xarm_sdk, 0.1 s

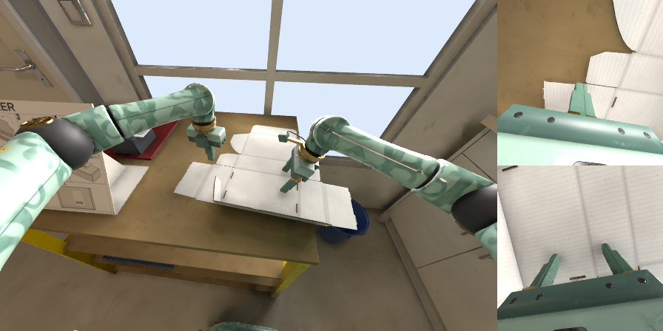R 563 -72 817, 3 35 -94, 100 -9 0, 79. L 616 191 839, 1 2 -100, -18 -98 -2, 0. Base. Camera 199 9 1251, 68 8 -72, 11 -99 0
right.set_servo_cartesian([563.0, -72.4, 817.3, 179.9, -20.7, 84.8])
right.set_gripper_position(613)
left.set_servo_cartesian([616.0, 190.9, 839.0, -179.0, -0.3, -10.6])
left.set_gripper_position(0)
base.move(0.0, 0.0, 0.0)

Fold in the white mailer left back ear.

right.set_servo_cartesian([561.3, -72.0, 803.9, 180.0, -20.2, 85.1])
right.set_gripper_position(621)
left.set_servo_cartesian([642.0, 194.4, 817.8, -178.0, 0.7, -6.7])
